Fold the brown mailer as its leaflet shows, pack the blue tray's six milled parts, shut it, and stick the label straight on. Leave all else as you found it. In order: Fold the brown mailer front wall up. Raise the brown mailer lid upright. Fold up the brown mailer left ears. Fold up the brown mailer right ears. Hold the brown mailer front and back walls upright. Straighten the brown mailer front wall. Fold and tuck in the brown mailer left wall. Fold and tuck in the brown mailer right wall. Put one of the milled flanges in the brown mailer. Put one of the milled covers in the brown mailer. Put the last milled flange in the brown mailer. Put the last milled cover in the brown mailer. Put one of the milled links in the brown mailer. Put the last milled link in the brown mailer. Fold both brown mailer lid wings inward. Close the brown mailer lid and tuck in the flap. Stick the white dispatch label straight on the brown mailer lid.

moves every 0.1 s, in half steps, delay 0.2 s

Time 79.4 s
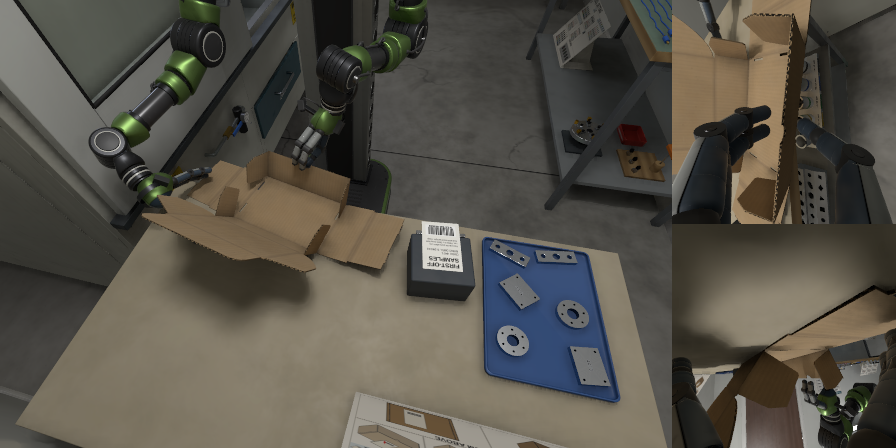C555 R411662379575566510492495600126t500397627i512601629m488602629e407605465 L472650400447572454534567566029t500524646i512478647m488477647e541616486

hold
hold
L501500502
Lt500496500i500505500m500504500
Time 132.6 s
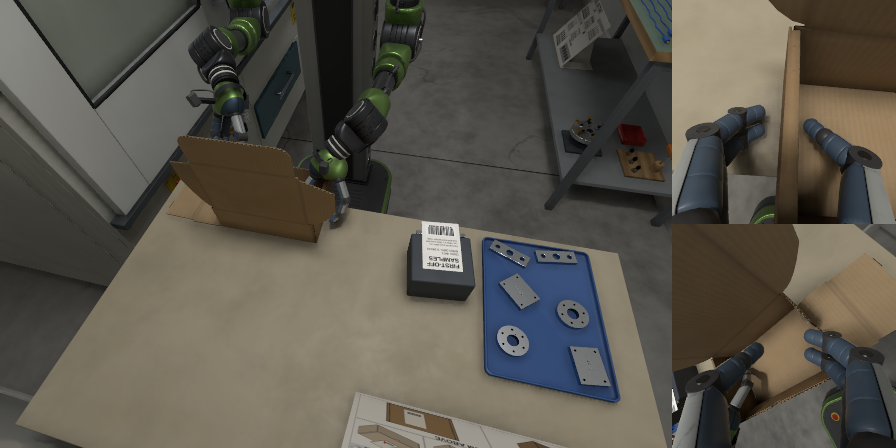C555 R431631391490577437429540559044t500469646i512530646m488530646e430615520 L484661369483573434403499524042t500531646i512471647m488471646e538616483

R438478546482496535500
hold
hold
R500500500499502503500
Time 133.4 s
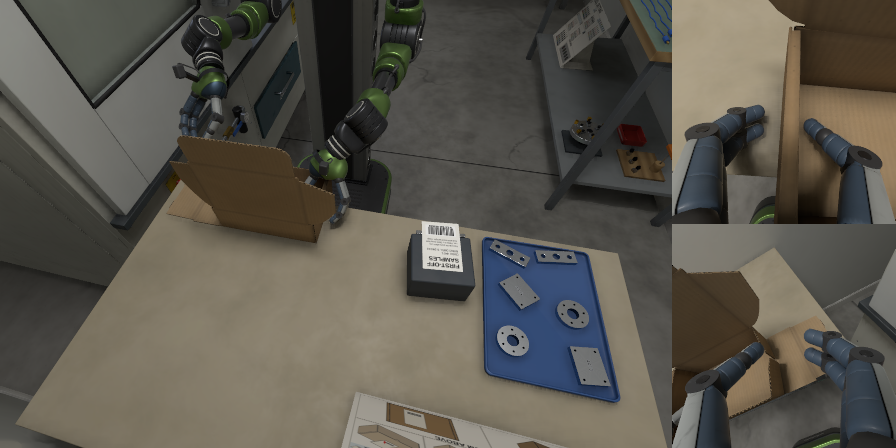C555 R414626402472560425417524550044t500469646i512530646m488530646e437611535 L484661369483573434403500524043t500531646i512471647m488470646e538616483

R497500486 L500420522514500503500
R495500481 L491396527529494503500
R496498478 L482396524544486498500
R496498478 L464410512556474491500
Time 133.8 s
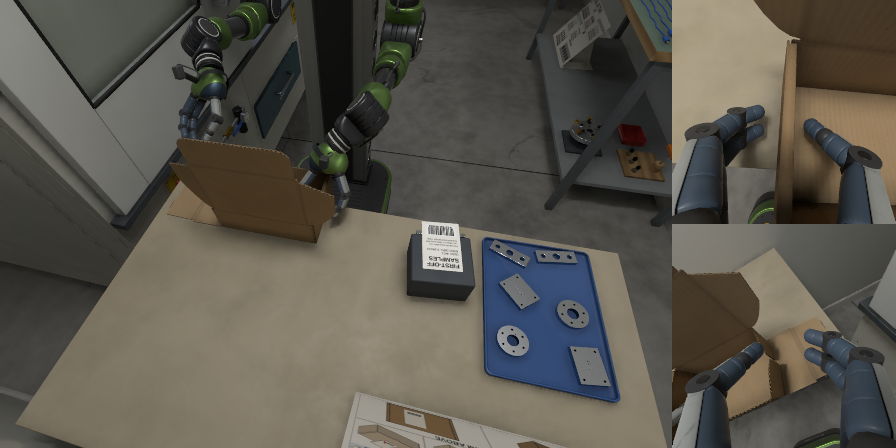C555 R414626400472560425417524551044t500469646i512530646m488530646e437612533 L484653371482576438403497524043t500531646i512471647m488470646e538617482

R496498478 L446430500562462482500
R494500479 L424458498557456480500
R495500481 L413488502545456482500
R495498481 L422534509528470489500
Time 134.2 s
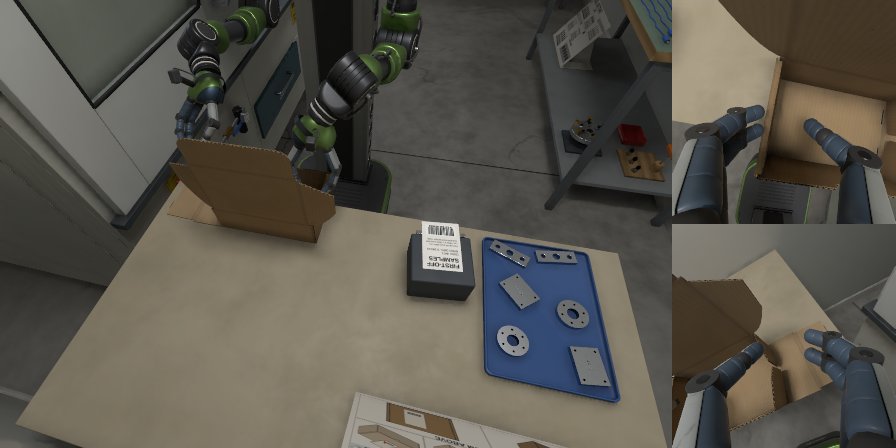C555 R413626396472560425417524551044t500469646i512530646m488530646e435614528 L477639373496594465400498506043t500531646i512471647m488470646e529615463

R495498483 L442574512
R497496482 L468606511
R498496477 L486614508
R494498464 L496600506
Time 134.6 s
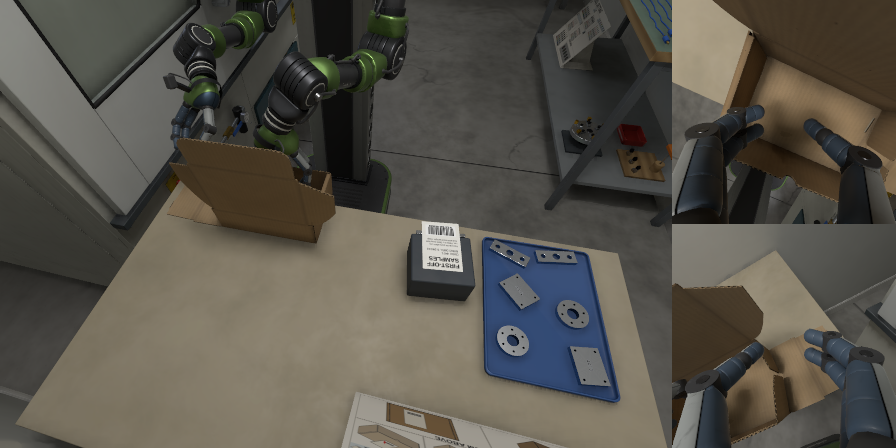C555 R411626393472560425417524551044t500469646i512530646m488530646e435614525 L465644375508598481401506490043t500531646i512471647m488470646e523613457

R489500451 L500576504
R491500461 L501542502
L503518501498500501500t500501500
hold
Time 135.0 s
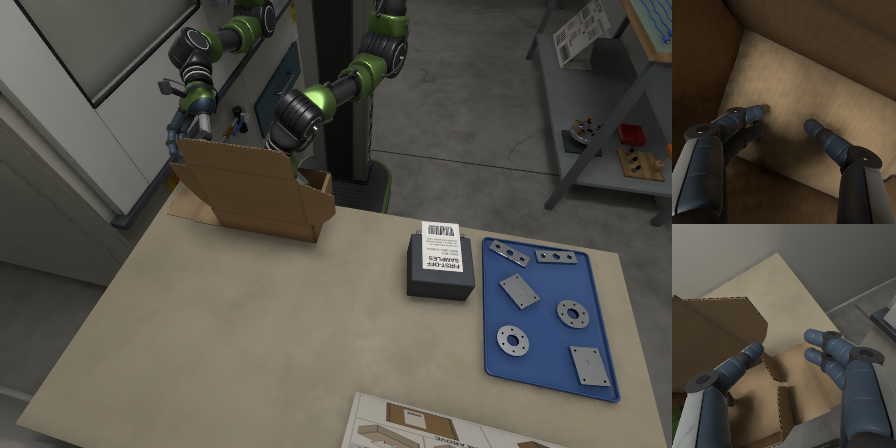C555 R410626386472560425417524551044t500469646i512530646m488530646e433616519 L463662376508598481401506490043t500530645i512471647m488470646e524614460

Lt500504501
L505516502
Lm500499501
Lt500504502
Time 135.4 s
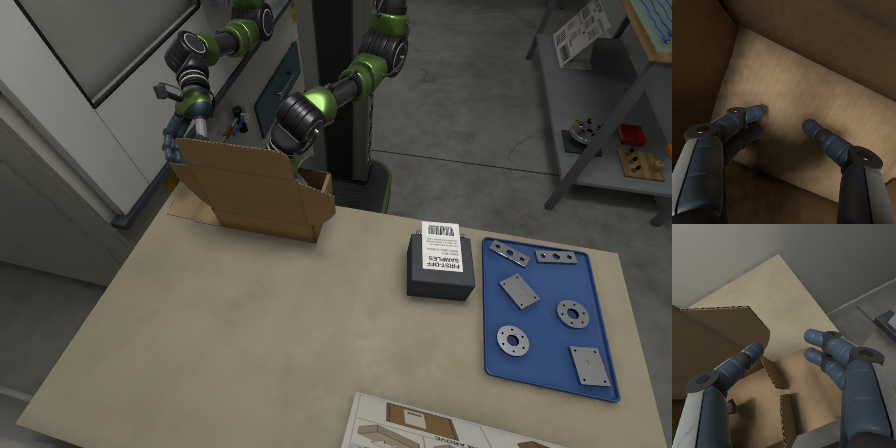C555 R409626384472560425417524551044t500469646i512530646m488530646e432616516 L462662376506598480401504490041t500529645i512471647m488470646e524614460

Lt500505502
R501500497
Lt500506502
Lm500499502
R500500500 Lt500507502m500498502
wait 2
R493500472 Lt500507502
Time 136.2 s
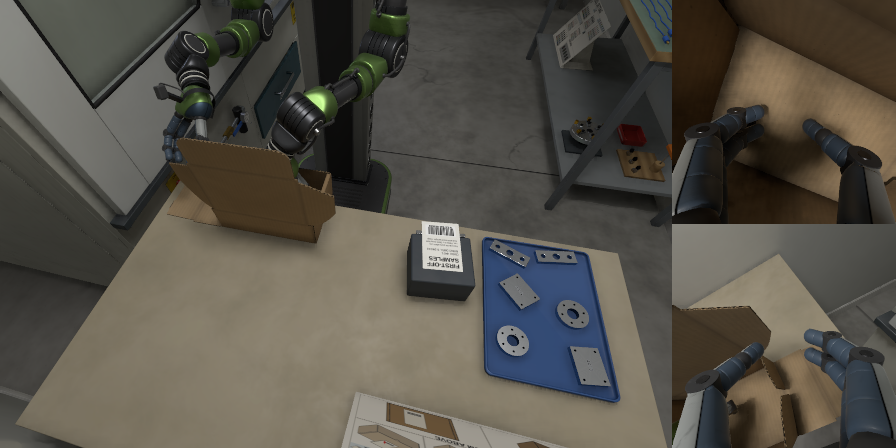C555 R410626384472560425417524550044t500469646i512530646m488530646e432616516 L463662376506598480401504490042t500530645i512471647m488471647e524614460

R487500445 Lm500497501
R483498425 Lm500496501
R484500420 Lt500508502
R484498420 Lm500496501
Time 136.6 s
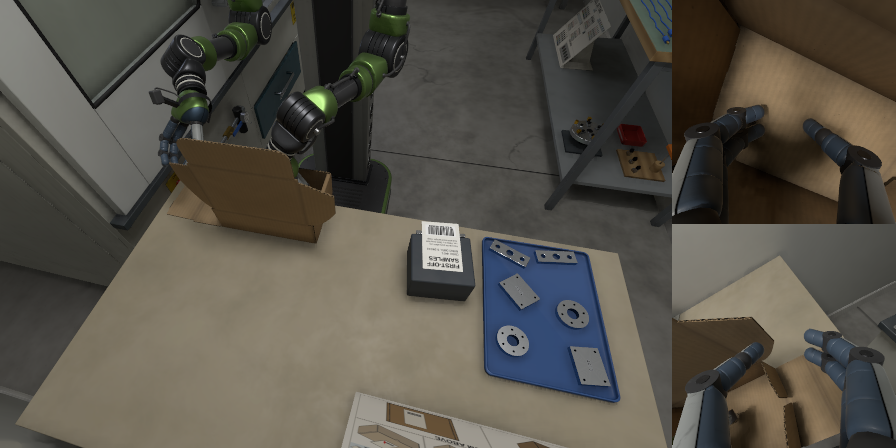C555 R408626376472560425417524551044t500469646i512530646m488530646e430617508 L463662376506598480401504490042t500530646i512471647m488471647e524614460

R484500433 Lm500496501
R496504491 Lt500509501m500495501
R510512558501502497500
R518516605502506495500 Lt500510501
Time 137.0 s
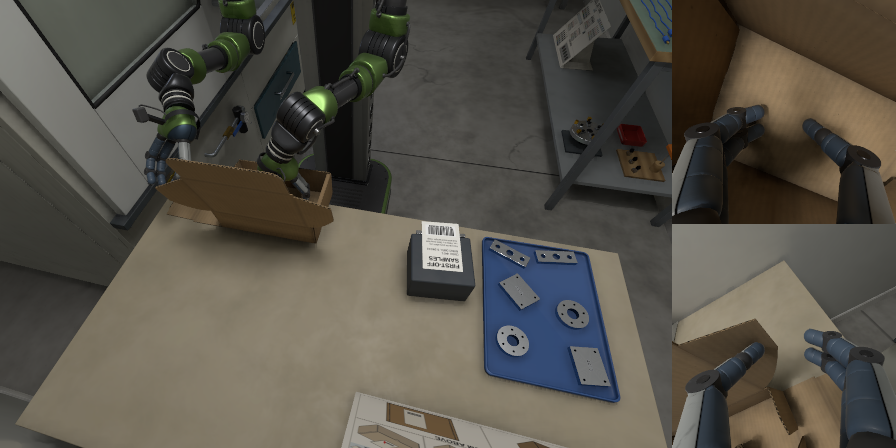C555 R405626366472560425417524550044t500469646i512530646m488530646e427616498 L462662376506598480401504490041t500529646i512471647m488471647e524614460

R520518621502508493500t500499500
R515520621503512490500 Lt500510502
R511524620504514488500 Lt500510502m500494501
R508530619505518485500
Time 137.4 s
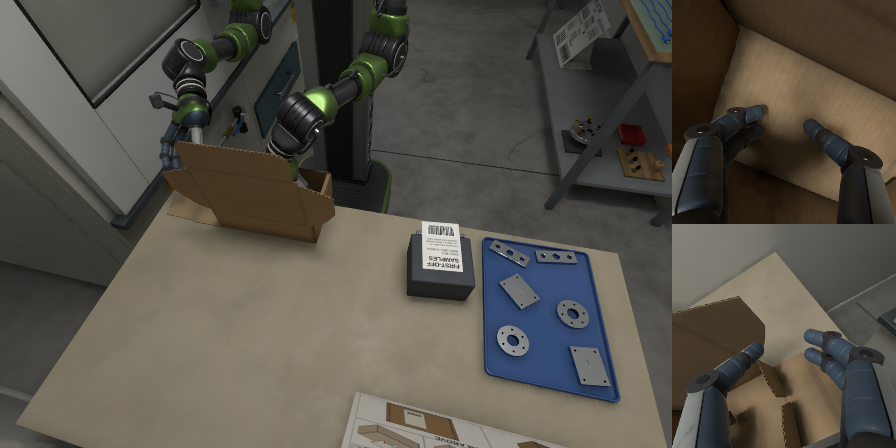C555 R409629386471562427421527554044t500469646i512530646m488530646e433616518 L463662376506598480401504490042t500530645i512471647m488471646e524614460

R506536618504520483500 Lt500511502m500493501
R509544615500520485500
R511552605494516490500
R511562584486508503500 Lt500511502
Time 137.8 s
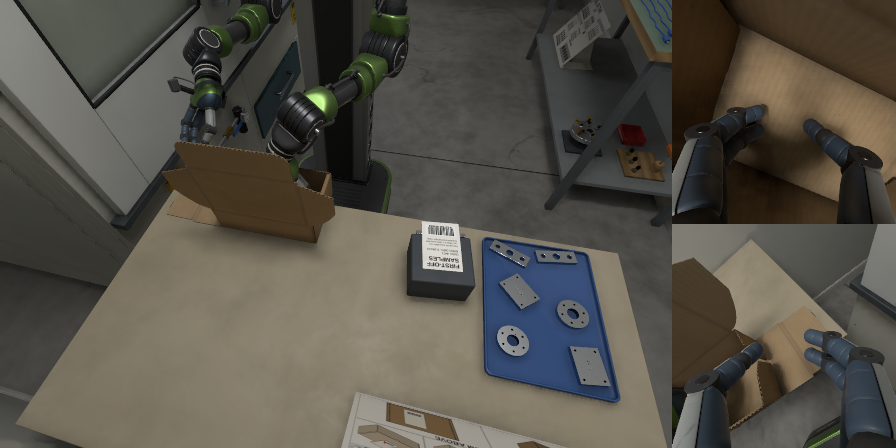C555 R410634405470566431429533562045t500468646i512530646m488530646e437612534 L463662376506598480401504490043t500530645i512471647m488470646e524614460

R504568559481502516500
R490574540482504526500 Lt500511502
R476578533487508533500
R468590532494510535500 Lt500511502
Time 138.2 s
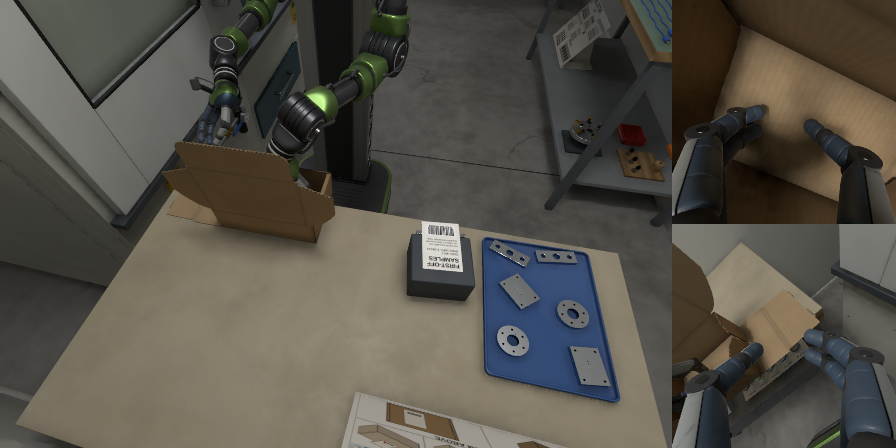C555 R411647420463557426430535562045t500468646i512530646m488530646e443603552 L463662376506598480401504489044t500531645i512471647m488469646e524614460

R465600531500512532500 Lm500496501
R468600502502510523500 Lt500512502
R475592474503506514500 Lm500497502
R485560467
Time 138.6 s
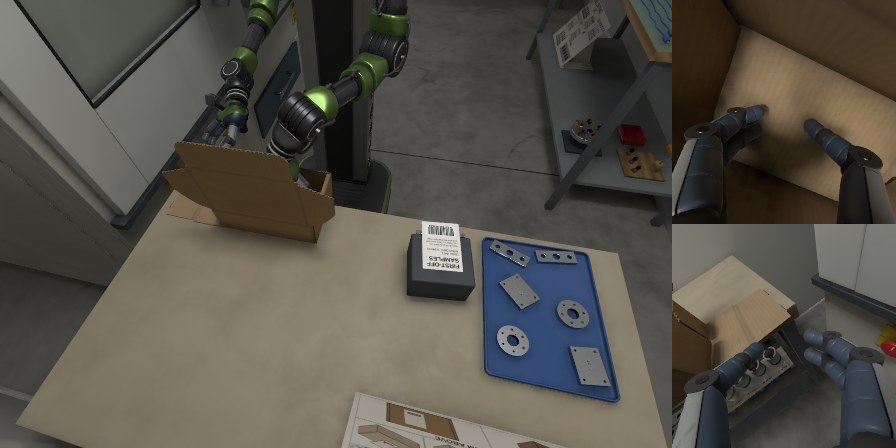C555 R406661425450548428429524566045t500468646i512530646m488530646e442603553 L463662376506598480401504489044t500531645i512471647m488469647e524614460

R493530481 Lm500498501
R500508494
R501500497500500500500
Lt500511501
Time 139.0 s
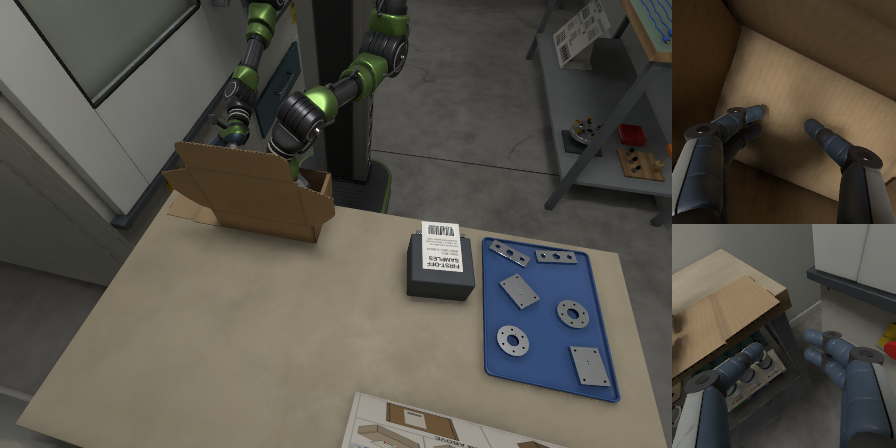C555 R403671421446546429429521567045t500468646i512530646m488530646e440607545 L463662376506598480401504489045t500531646i512471647m488469647e524614460

R499500498 Lm500499500
R497500493
R492500469
R488496447
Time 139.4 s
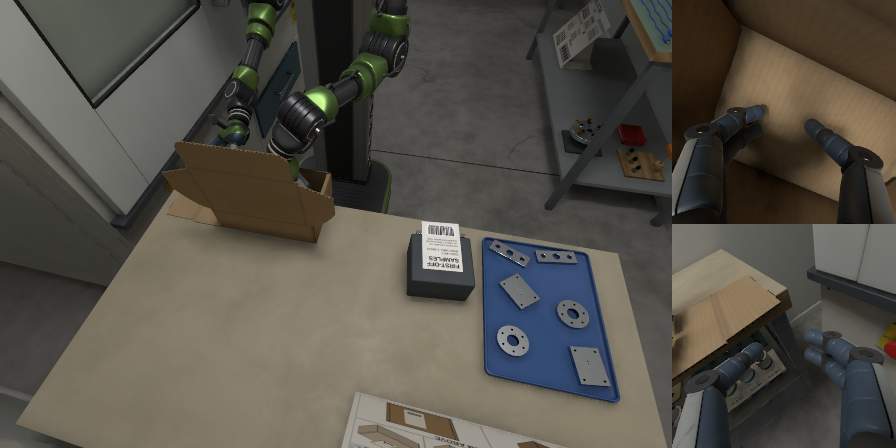C555 R403671421446546429429521567045t500468646i512530646m488530646e440607545 L463662376506598480401504489045t500532645i512471647m488469647e524614460

R489474451497500497500 Lm500500501
R496448467492500490500
R504428483486500482500 L501518502
R513420489483498472500t500499500
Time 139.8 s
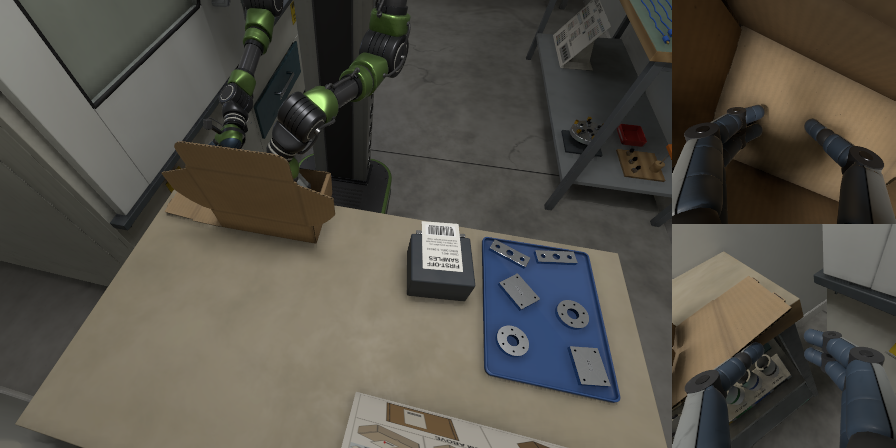C555 R402667413447546428429524567043t500470645i512530646m488530646e439609540 L463662375506598480401504489045t500532645i512471647m488469647e524614460

R522420489484492465500 Lt500508502
R531422486488486464500 Lt500505501m500500501
R538430481494478468500 Lt500496499i500503499m500503499
R545438478500470472500t500497500 Lt500491498i500506499m500506499
